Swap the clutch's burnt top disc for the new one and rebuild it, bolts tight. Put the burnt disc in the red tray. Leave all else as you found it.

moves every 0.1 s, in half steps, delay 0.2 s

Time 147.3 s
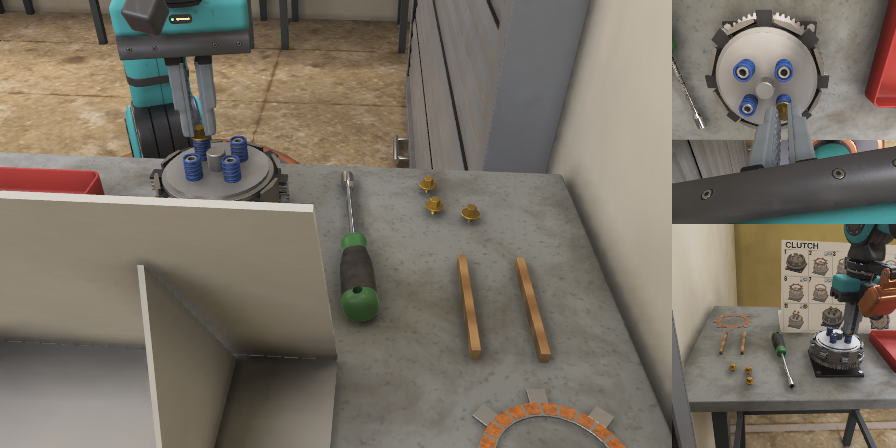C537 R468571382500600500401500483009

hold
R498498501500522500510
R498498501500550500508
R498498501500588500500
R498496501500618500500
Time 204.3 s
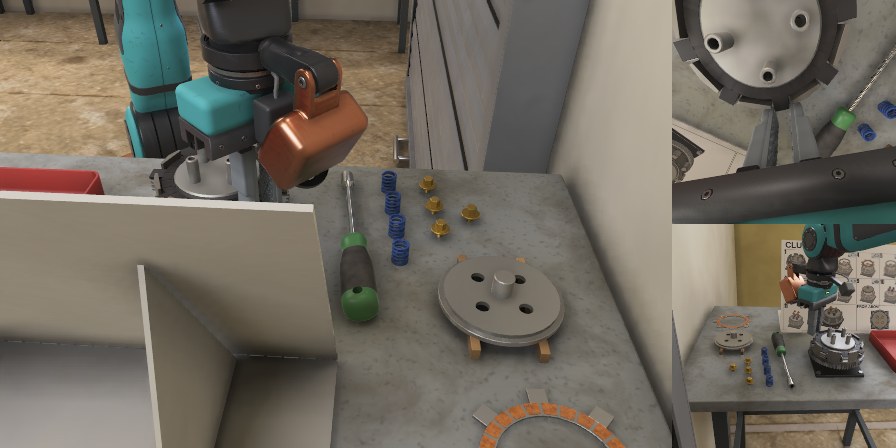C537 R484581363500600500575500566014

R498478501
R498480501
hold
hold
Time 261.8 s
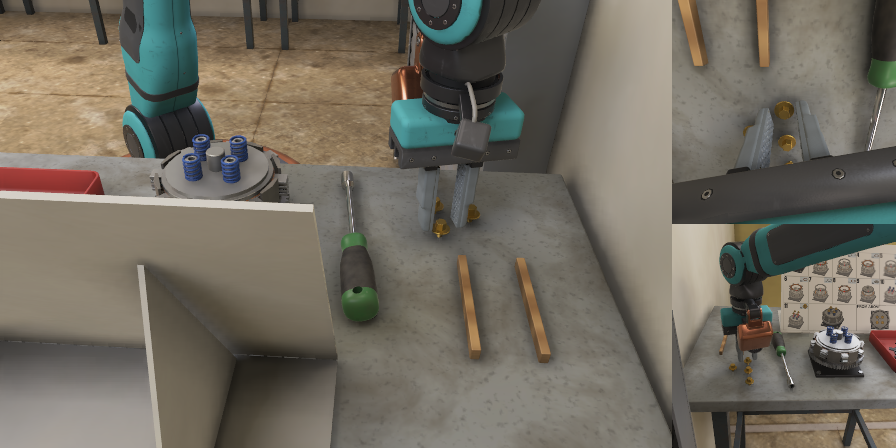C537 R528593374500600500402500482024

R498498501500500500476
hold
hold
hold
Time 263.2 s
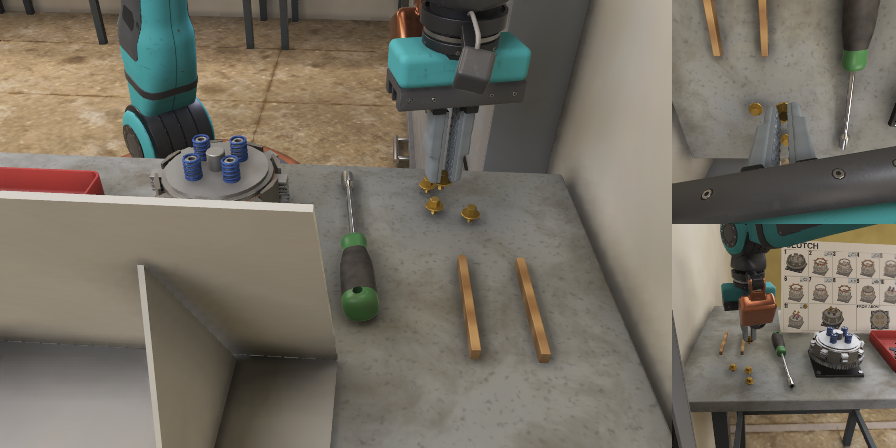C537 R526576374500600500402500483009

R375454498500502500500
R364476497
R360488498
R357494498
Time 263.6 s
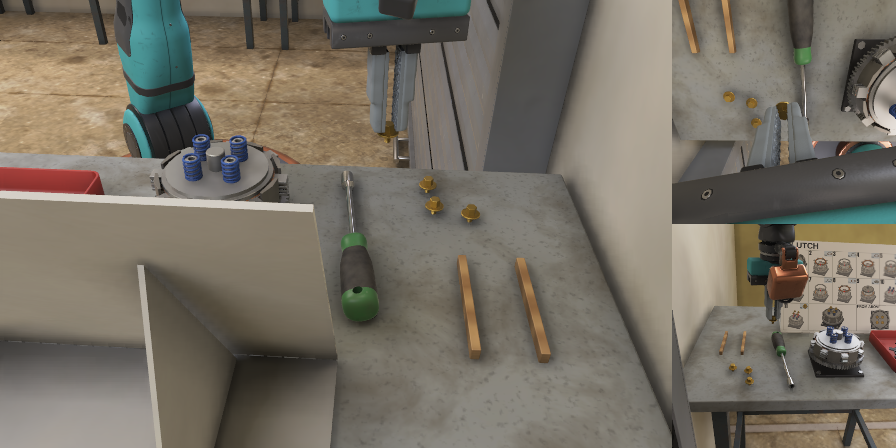C537 R513565373501600500401500483009

R356498499
R356500499498502501500
R361504500
R371508499
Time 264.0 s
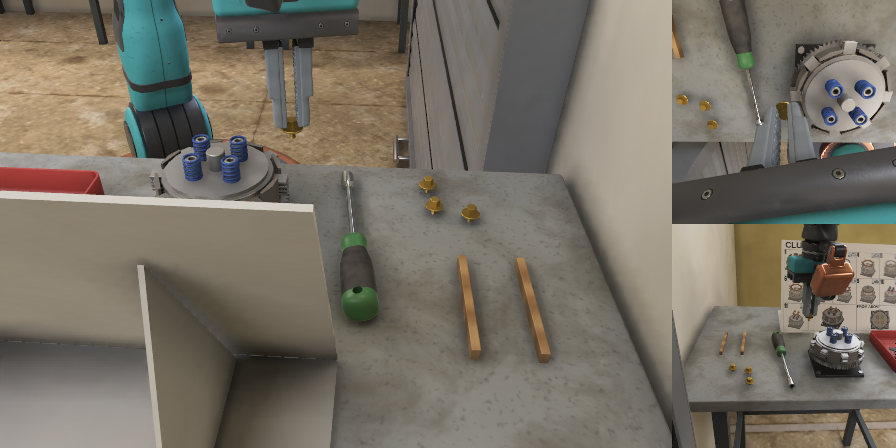C537 R488564373501600500401501483009

R404520499500502503500
R438528499
R469526501
hold
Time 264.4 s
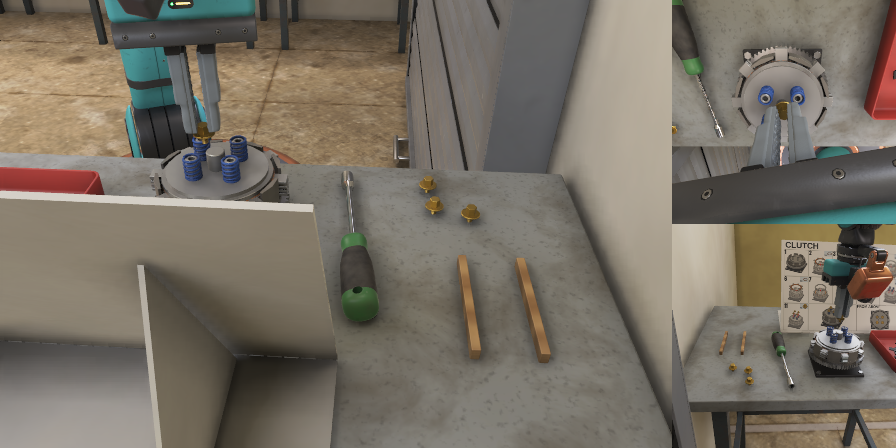C537 R470566372501600500401501484009

R494506502500500500500
hold
hold
hold
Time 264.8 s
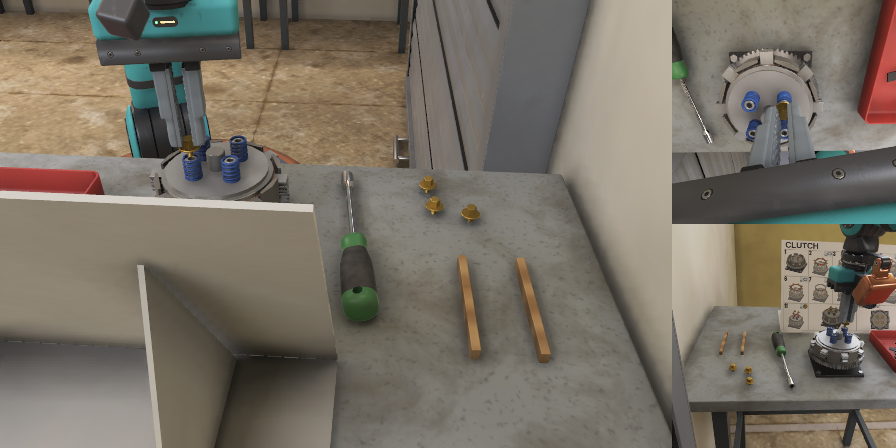C537 R467568372500600500401500485009

R500500503
R500504503
R500508503
R500512503500504500500
R498510501500524500500
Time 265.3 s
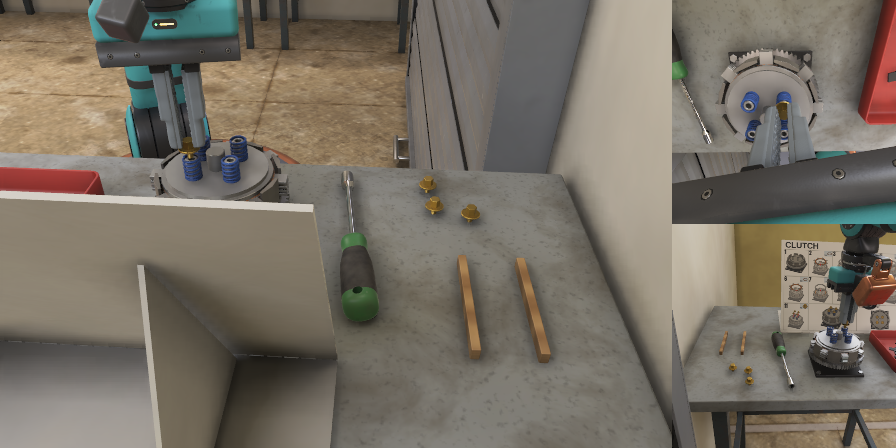C537 R467569372500600500401500485009

R498506501500550500500
R498506501500584500500
R498506501500614500500
R498506501500634500500
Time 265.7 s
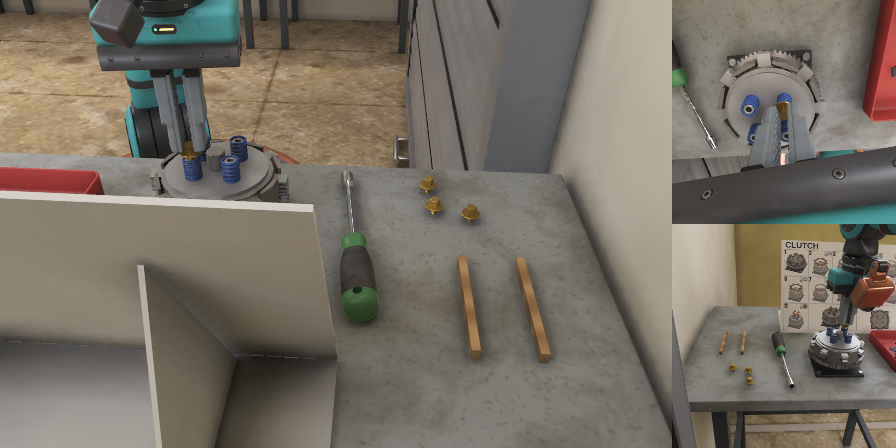C537 R467570372500600500400500495009

R498506501500642500500
R498506501500646500500
R498506501500646500500
R498506501500648500500
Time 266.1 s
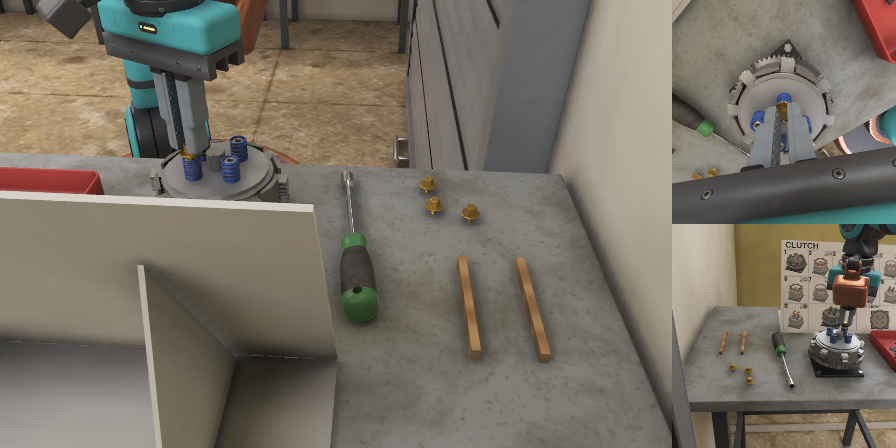C537 R467570372500600500418500557009

R498506501500648500500
R498506501499648498500
R498506501499648498500
R498506501499648498500
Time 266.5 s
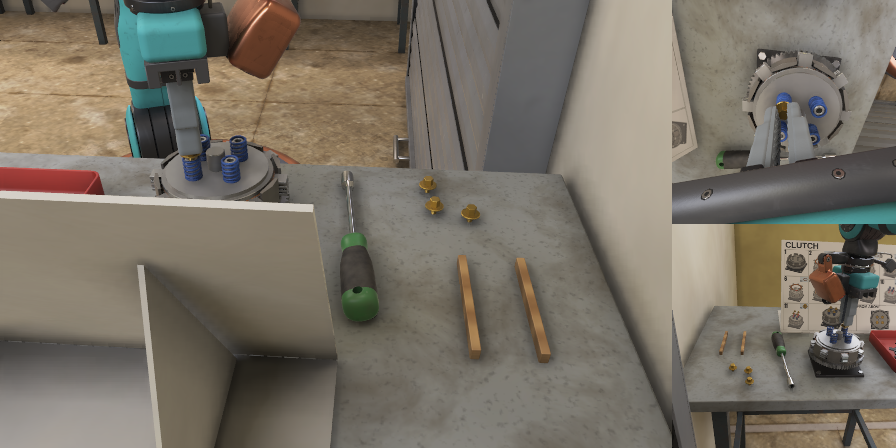C537 R467570372500600500483500598009

R498506501500648500500
R497506503500648500500
R498506504500648500500
R498506504500648500500
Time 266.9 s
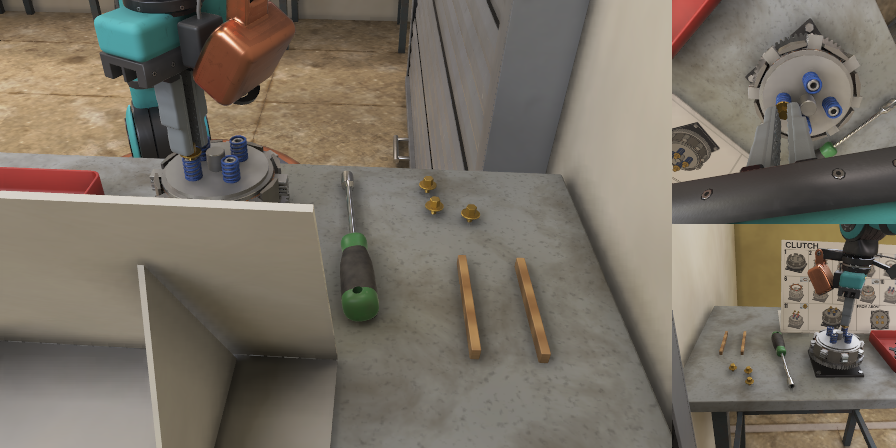C537 R467570372500600500559500581009

R500506503500648500500
R500504503501648502500
R500504503501648502500
R500504503500648500500
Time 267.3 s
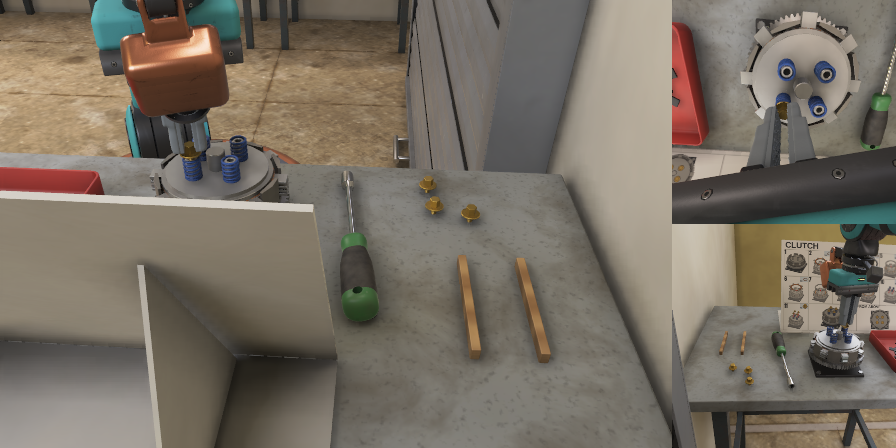C537 R467570372501600500599500515009

R500504503500648500500
R500504503502648499500
R500502503502648499500
R500502503502648499500
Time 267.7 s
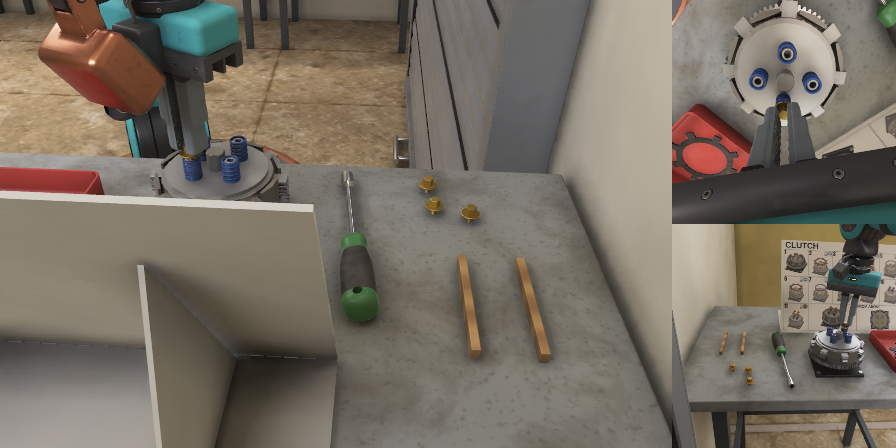C537 R467570372500600499579500439009

R500502503500648500500
R500502503500648500500
R500502503502648499500
R500502503502648499500
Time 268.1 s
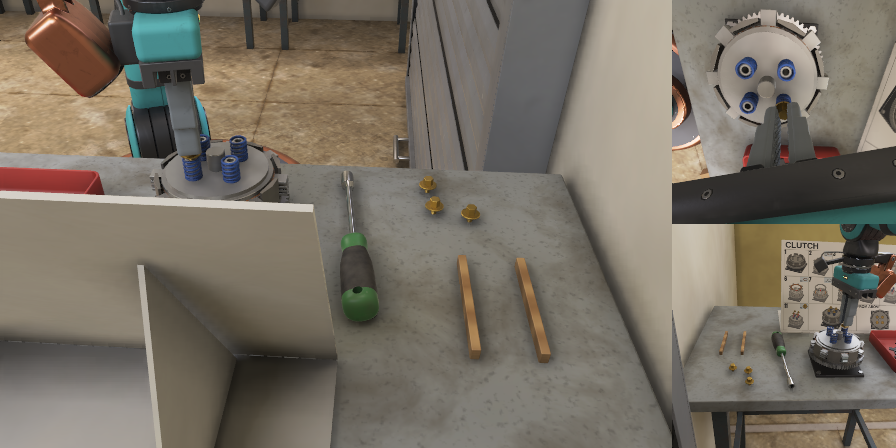C537 R467570372500600499512499401009

R500502503502642499500
R500502503502614499500
R500502503502582499500
R500502503502546499500
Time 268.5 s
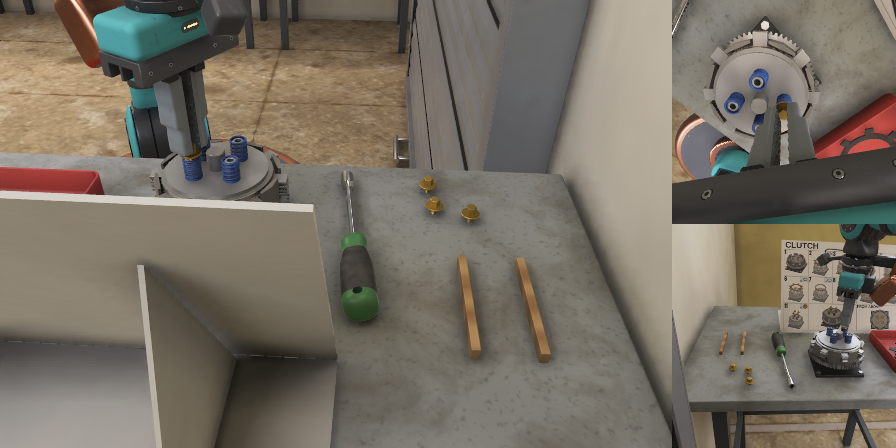C537 R467570372500600499437499422009

hold
R500502503500510500500
hold
hold
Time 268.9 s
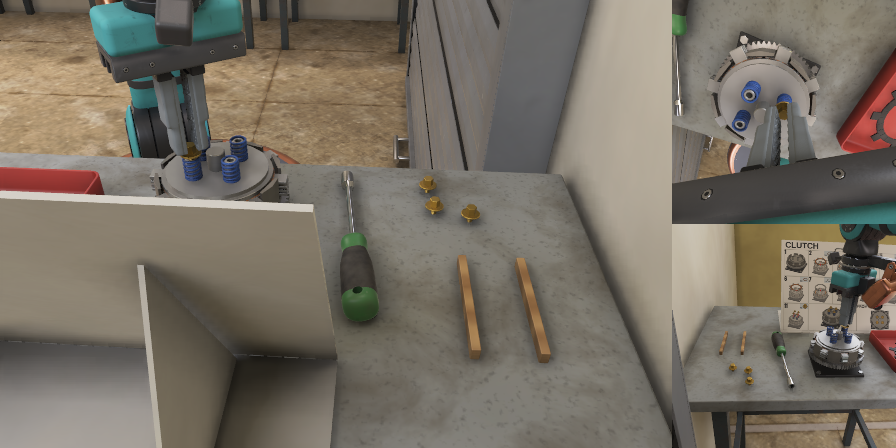C537 R467570372500600500414500448009

hold
R498498501
R498494501
hold
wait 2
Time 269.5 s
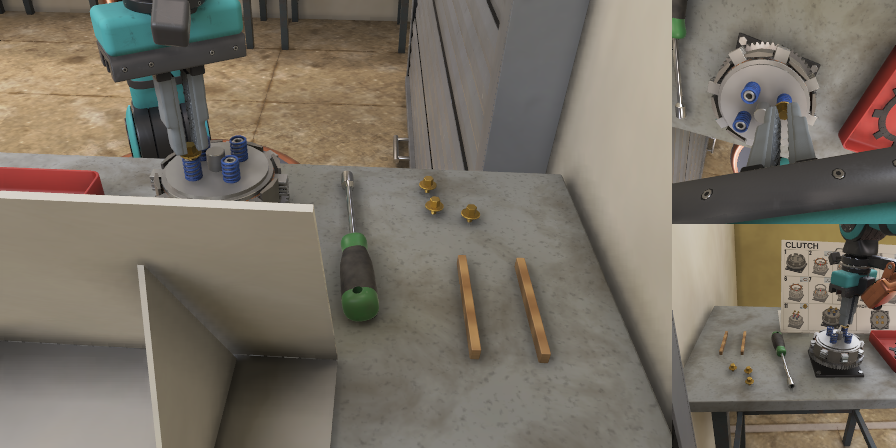C537 R467570372500600500413500450009

R500496503
R500500503500496500510
R500500503500476500508
R498500501500450500500
R498500501500414500500
R498500501500384500500
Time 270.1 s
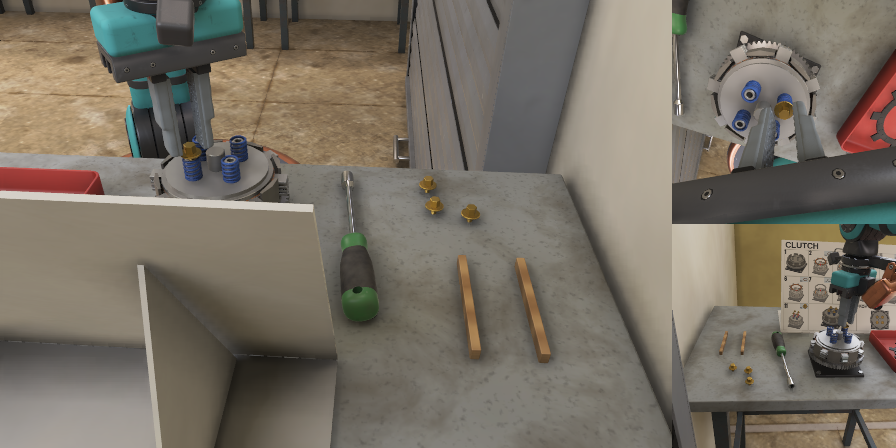C537 R467570372500600500417500445019

R498498501500364500500
R498498501500356500500
R500498503500352500500
R500498503498350501500
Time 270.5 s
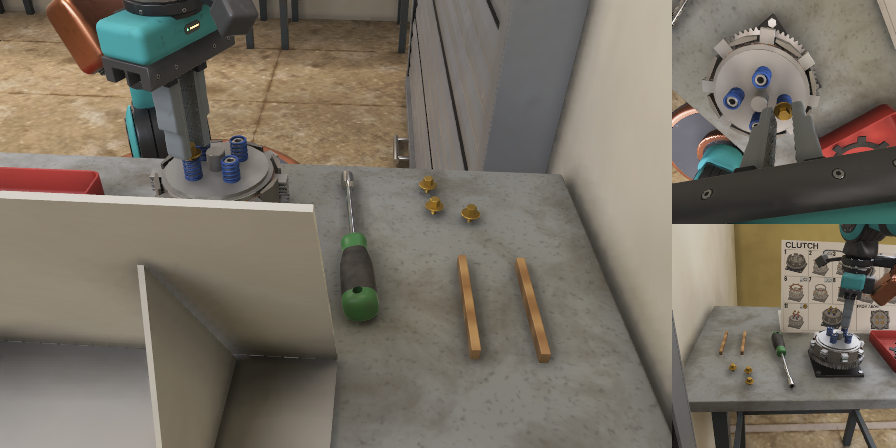C537 R467570372500600500455500411017

R500498503498350501500
R498498501500350500500
R498498501500350500500
R498498501500350500500
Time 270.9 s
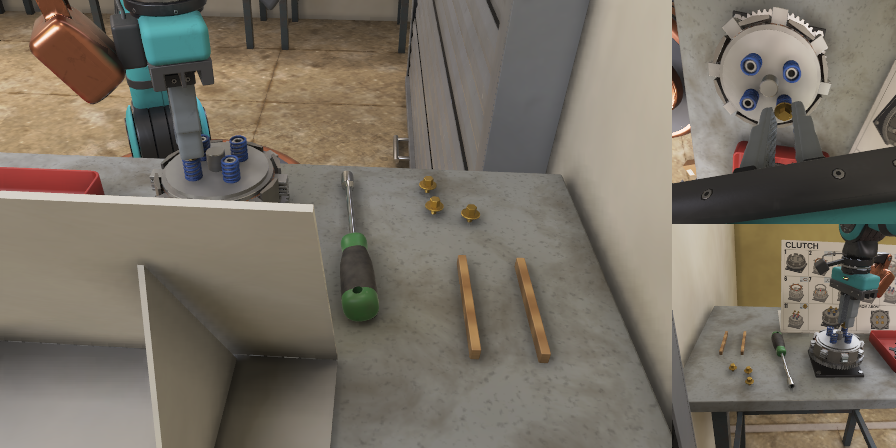C537 R467570372500600500543500410017

R498496501499350498500
R500496503499350498500
R500498503499350498500
R500498503500348500500
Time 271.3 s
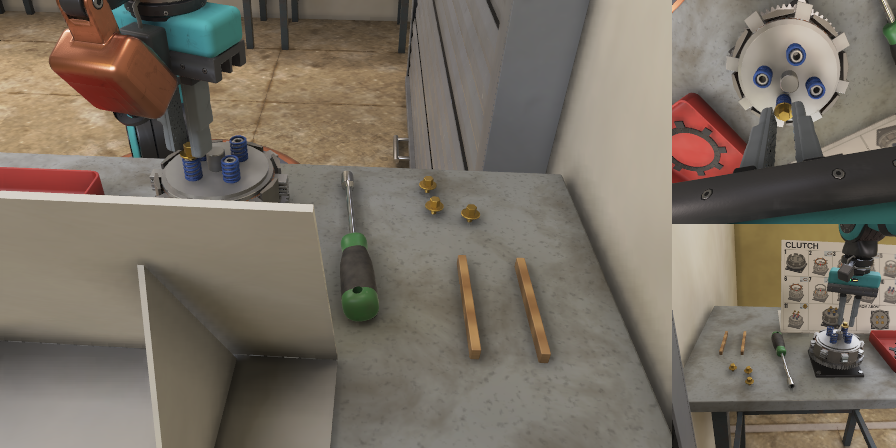C537 R467570372500600500595500470017

R498498501500348500500
R498498501500350500500
R498498501500350500500
R498498501500350500500
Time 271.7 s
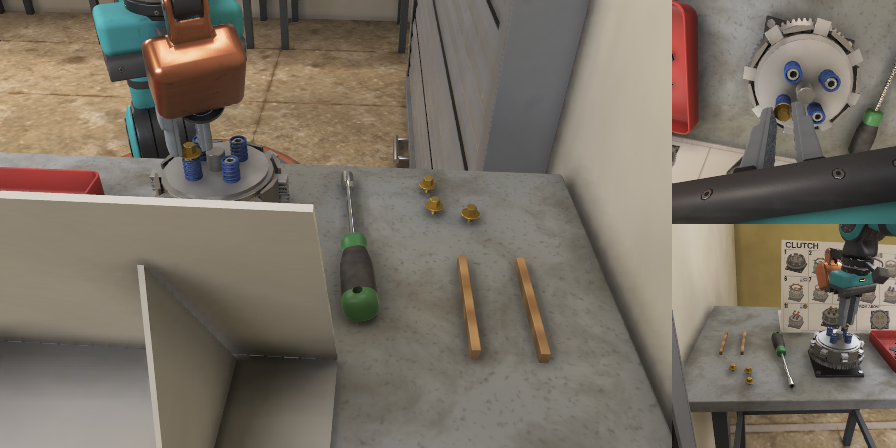C537 R467570372500600500587500549017

R498498501500350500500
R498498501500350500500
R498498501500350500500
R500496503500350500500
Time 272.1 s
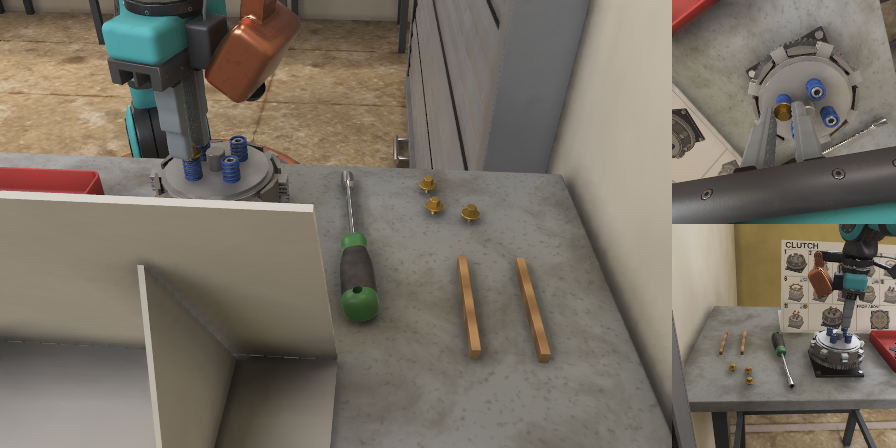C537 R467570372500600500524500597017

R500496503500350500500
R500498503500354500500
R498498501500382500500
R498498501500422500483
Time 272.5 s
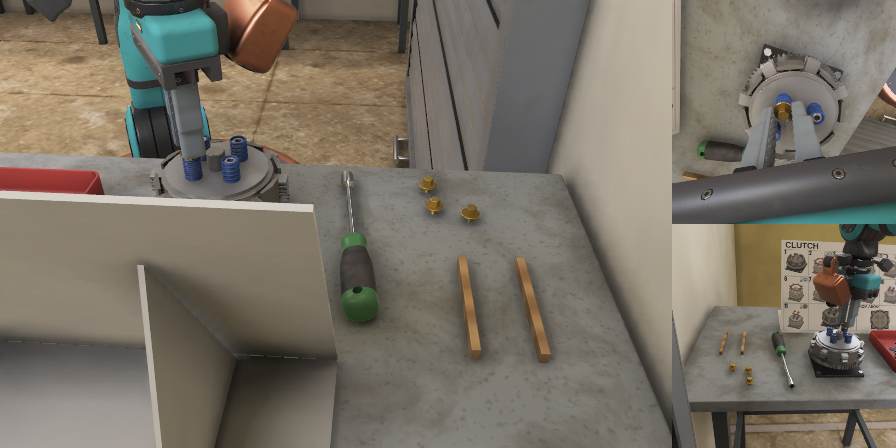C537 R467570372500600500454500589017

R498498501500478500500
R498498501500528500500
R498498501500578500500
R498498501500614500500
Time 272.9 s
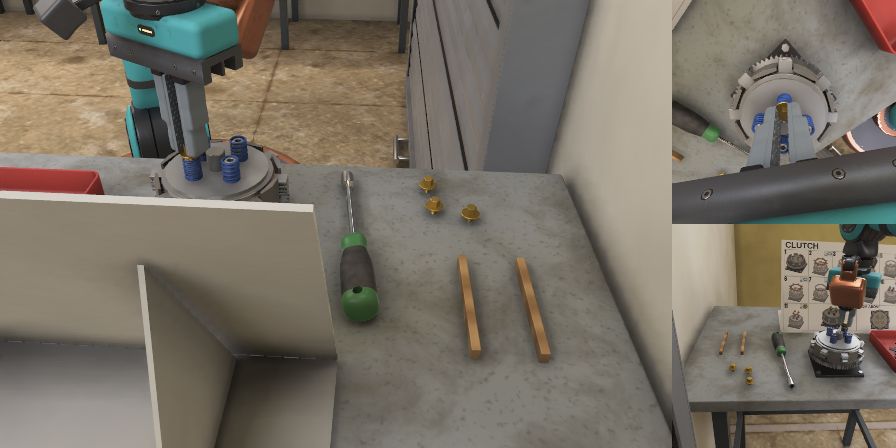C537 R467570372500600500417500555009

R498498501500636500500
R498498501500646500500
R498498501500648500500
R498498501500650500500
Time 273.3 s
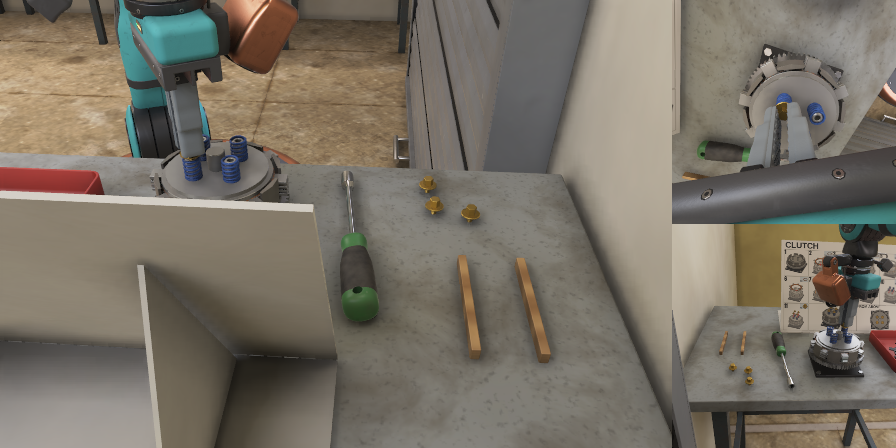C537 R467570372500600500463500593009

R498498501500650500500
R497498503500650500500
R497498503499650498500
R497498503499650498500
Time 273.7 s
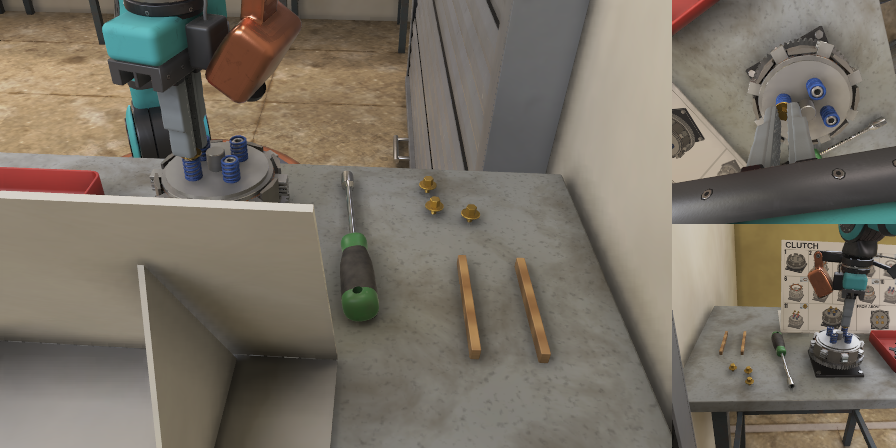C537 R467570372500600500542500591009

R498498504500650500500
R498498504500650500500
R498498504500650500500
R498498504500650500500
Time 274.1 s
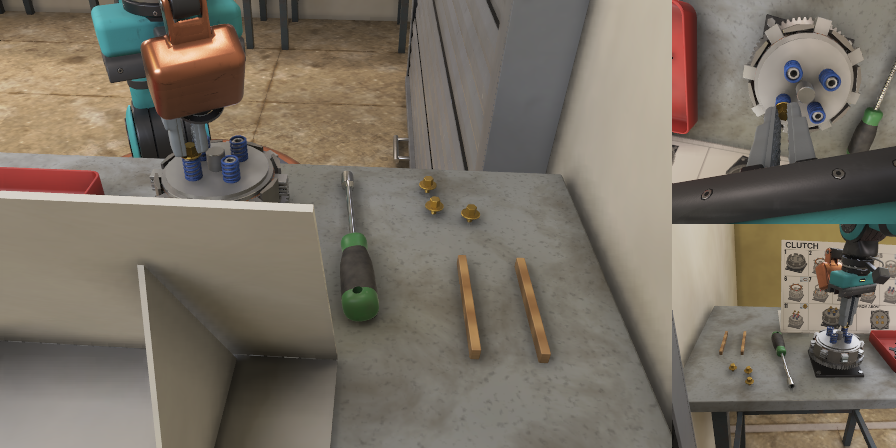C537 R467570372501600500595500531009

R500498503501650502500
R500498503501650502500
R500498503502652499500
R500498503500652500500
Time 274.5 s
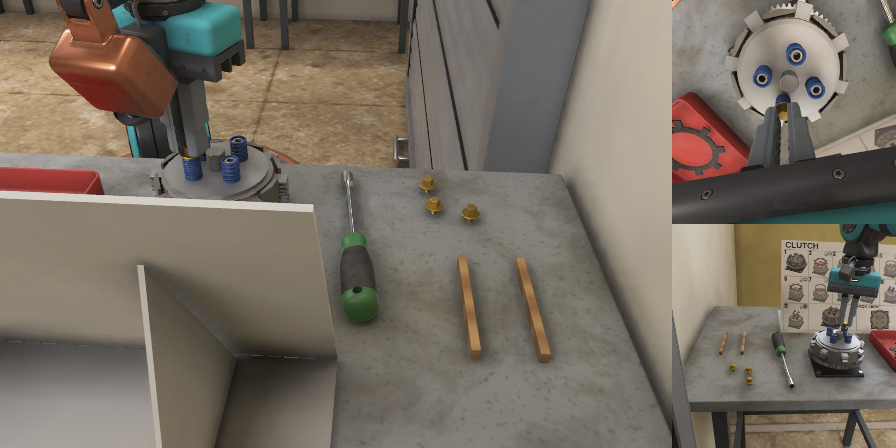C537 R467571372500600499592499461009

R500498503500650500500
R500498503500650500500
R500498503502650499500
R500498503502650499500
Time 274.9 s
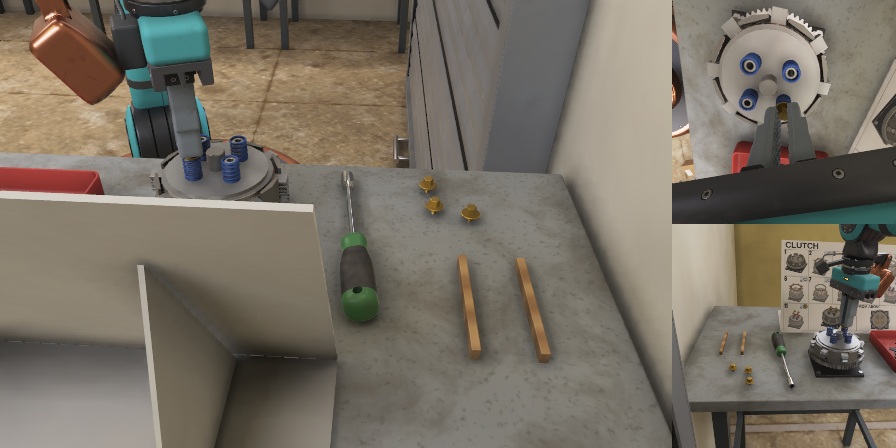C537 R467571372500600500534500406009

R500498503502650499500
R500498503502646499500
R500498503502618499500
R500498503500582500500
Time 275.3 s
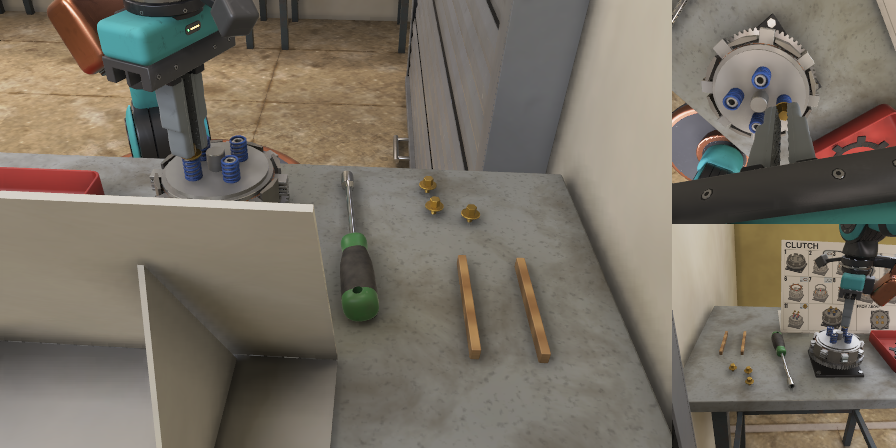C537 R467571372500600500455500411009

R500498503500546500500
hold
hold
hold
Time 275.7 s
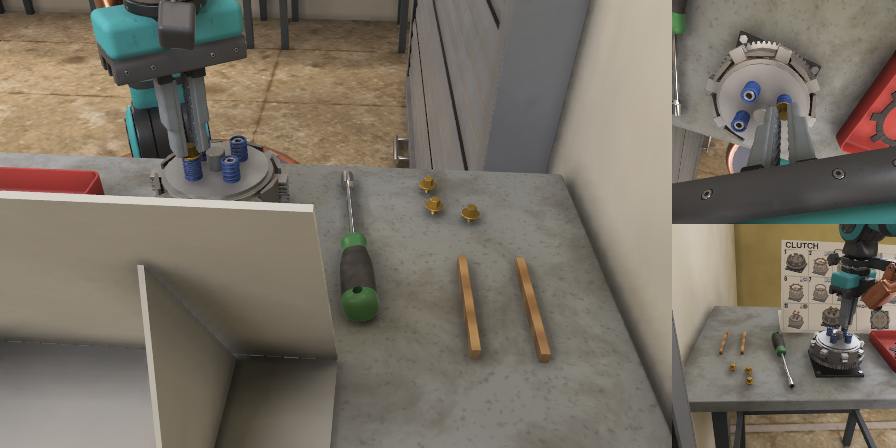C537 R467571372500600500415500447009

hold
hold
R498498501500476500510
R498498501500450500508
R498498501500412500500
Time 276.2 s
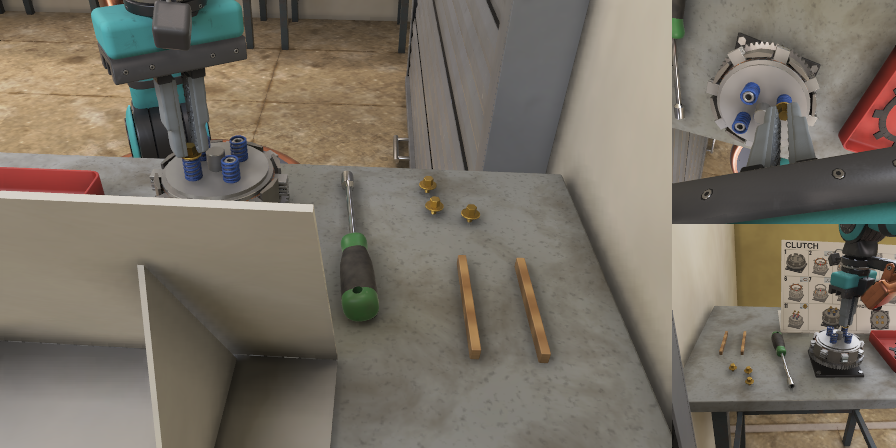C537 R467571372500600500413500450009

R498498501500384500500
R500498503500364500500
R500498503500354500500
R500498503500350500500
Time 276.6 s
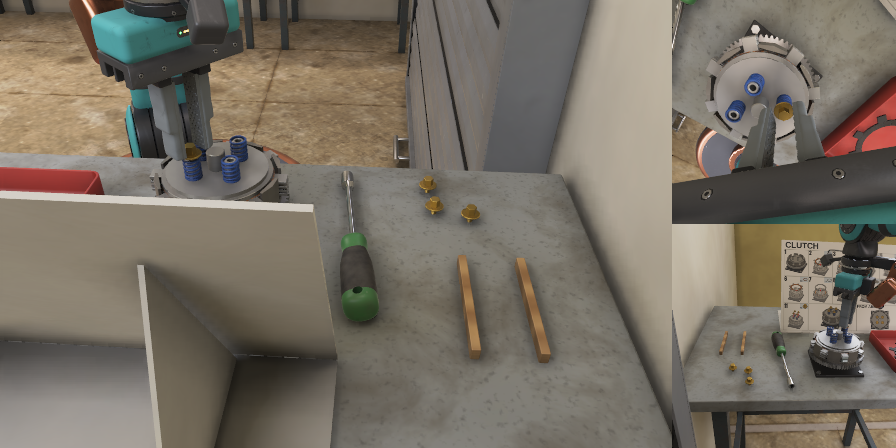C537 R467571372500600500438500421019

R498496501500350500500
R498496501500350500500
R498496501500350500500
R498498501500350500500
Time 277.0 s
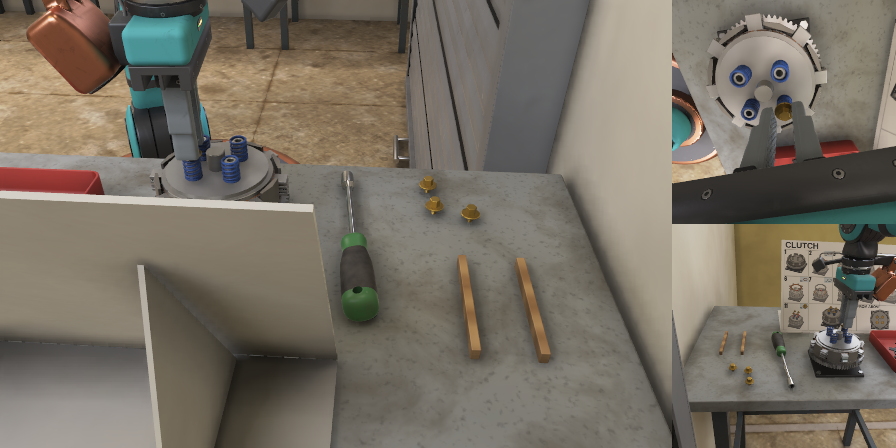C537 R467571372500600500514500401017

R500498503499350498500
R500498503499350498500
R500498503499350498500
R498498501500350500500
